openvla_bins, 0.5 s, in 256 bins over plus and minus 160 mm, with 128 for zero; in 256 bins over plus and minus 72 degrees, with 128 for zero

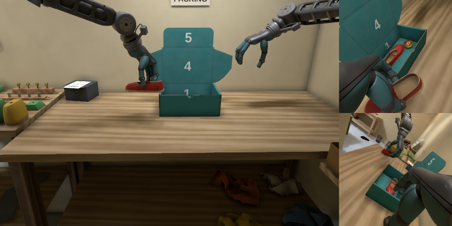R 321 -201 1017, -18 92 36, -98 -15 -9, 63, tips 15 8 124, 21 85 125, 4 85 125, -12 86 121. L -76 -108 928, 4 100 5, -52 7 -85, 41, tips 16 -16 124, 21 -71 125, 4 -72 125, -12 -72 122. Base. Camera 397, 0 -93 -37

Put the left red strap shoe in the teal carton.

128 128 128 128 128 128 167 128 128 128 128 128 128 128 128 128 128 128 128 213 112 172 128 96 115 68 127 127 127 128 128 128 128 128 128 128 128 128 128 128 128
